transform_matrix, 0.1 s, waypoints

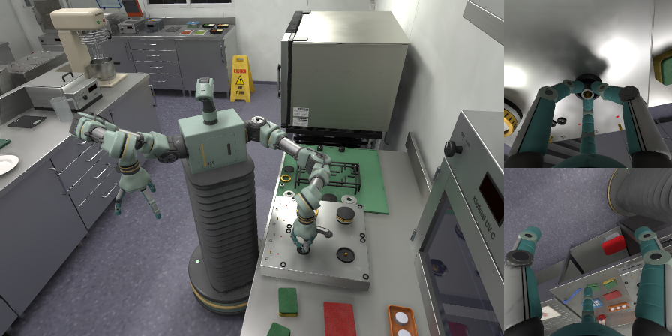R 416 -347 352, 0 0 -100, 0 100 0, 142, tips 0 -82 147, 71 41 147, -71 41 147. L 598 182 89, 0 0 -100, 94 -35 0, 14, tips 0 14 146, 13 -8 146, -14 -8 146. Base. Camera 1297 -248 1080, -76 26 -60, 35 93 -5
right matrix: -1.000 0.001 0.000 0.416 0.001 1.000 0.002 -0.347 0.000 0.002 -1.000 0.352; gripper: 0.142; thumb: 0.000 -0.082 0.147; index: 0.071 0.041 0.147; middle: -0.071 0.041 0.147
left matrix: 0.350 0.937 0.001 0.598 0.937 -0.350 0.000 0.182 0.000 0.001 -1.000 0.089; gripper: 0.014; thumb: 0.000 0.014 0.146; index: 0.013 -0.008 0.146; middle: -0.014 -0.008 0.146
base: 0.000 0.000 0.000

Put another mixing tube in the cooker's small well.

right matrix: -1.000 0.001 0.001 0.416 0.001 1.000 0.001 -0.347 -0.001 0.001 -1.000 0.352
left matrix: 0.346 0.938 0.002 0.598 0.938 -0.346 0.000 0.182 0.000 0.002 -1.000 0.089; gripper: 0.000; thumb: 0.000 0.013 0.145; index: 0.012 -0.007 0.145; middle: -0.012 -0.007 0.145
base: 0.000 0.000 0.001
